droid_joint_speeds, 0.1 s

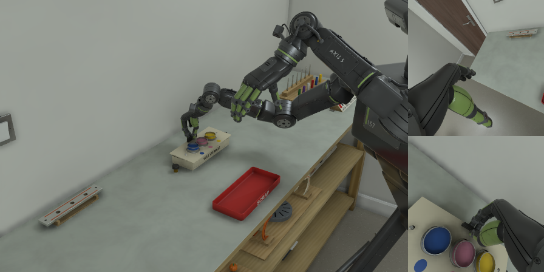R joints 32 39 7 70 12 -83 33, 516 -587 68, -6 6 -100, 59 -80 -8, 2, tips 15 38 124, 23 54 125, 6 54 124, -10 40 58, -21 39 53. L joints 114 18 -75 81 76 -99 59, 534 44 450, 0 0 -100, -100 0 0, 96, tips 15 12 123, 21 -106 124, 4 -106 125, -13 -107 122, -28 -104 102. Torso joints 449. Base. Camera 964 929 885, -28 -84 -46, -95 31 0

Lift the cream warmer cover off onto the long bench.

[0.13, 0.07, 0.00, 0.14, 0.03, -0.25, -0.04, 1.00, 0.000, 0.000, 0.000, 0.000, 0.000, 0.000, 0.000, 0.000, 0.000, 0.000, 0.000, 0.000, 0.000, 0.000, 0.000, 0.00, 0.00, 0.00, 0.01, 0.00, 0.00, 0.01, 0.00, 0.000, 0.000, 0.000, 0.000, 0.000, 0.000, 0.000, 0.000, 0.000, 0.000, 0.000, 0.000, 0.000, 0.000, 0.000, 0.000, 0.000, 0.001, 0.01]
